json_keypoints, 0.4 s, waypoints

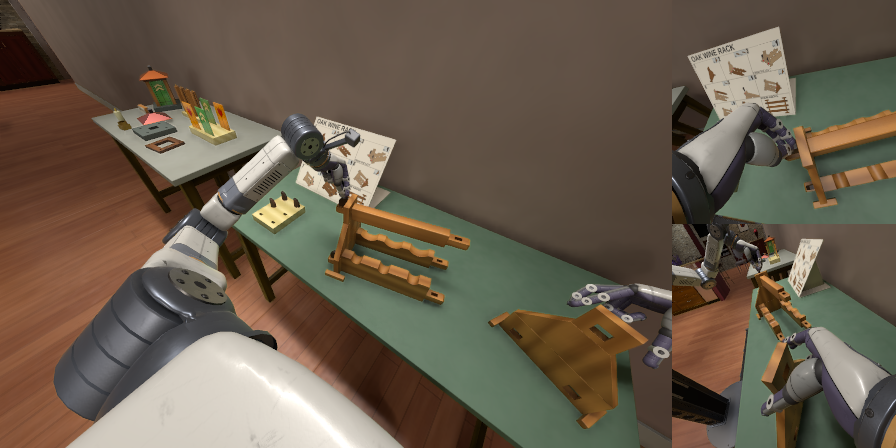R 567 -234 993, -70 35 -63, 45 89 0, 96, tips 16 -11 123, 24 103 125, 6 105 125, -10 40 66, -21 39 59. L 529 375 1037, 4 -30 -95, -91 -40 9, 0, tips 16 -42 124, 24 -50 125, 5 -53 127, -10 -43 56, -22 -42 51. Base. Head 40 44. Camera 110 51 1421, 55 46 -69, 64 -77 0
{"right": {"points": [650.0, -275.3, 1068.2, 540.6, -285.7, 992.9, 592.4, -181.9, 992.5], "thumb": [15.6, -11.3, 123.3], "index": [23.5, 103.2, 125.2], "middle": [6.4, 105.4, 125.4], "ring": [-9.9, 39.7, 66.5], "little": [-21.4, 39.4, 59.3]}, "left": {"points": [523.9, 410.4, 1152.0, 519.8, 370.9, 1038.3, 538.0, 379.0, 1036.6], "thumb": [16.4, -42.1, 123.9], "index": [24.1, -50.1, 124.8], "middle": [5.4, -53.3, 126.7], "ring": [-9.9, -43.2, 55.7], "little": [-21.9, -42.0, 50.6]}, "base": [0.0, 0.0, 0.000], "head": [0.699, 0.768]}

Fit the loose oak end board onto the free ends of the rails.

{"right": {"points": [652.0, -273.9, 1065.6, 544.7, -279.4, 990.5, 592.0, -185.3, 990.0], "thumb": [14.6, -2.0, 124.9], "index": [24.2, 103.5, 125.0], "middle": [6.3, 97.6, 125.4], "ring": [-9.9, 39.8, 66.2], "little": [-21.2, 39.4, 59.3]}, "left": {"points": [526.9, 409.6, 1137.9, 520.7, 369.9, 1024.4, 538.9, 378.0, 1022.3], "thumb": [16.2, -56.1, 118.6], "index": [22.5, -45.3, 122.8], "middle": [5.1, -42.2, 121.4], "ring": [-10.0, -43.4, 55.6], "little": [-21.2, -41.1, 51.3]}, "base": [0.0, -0.2, 0.000]}
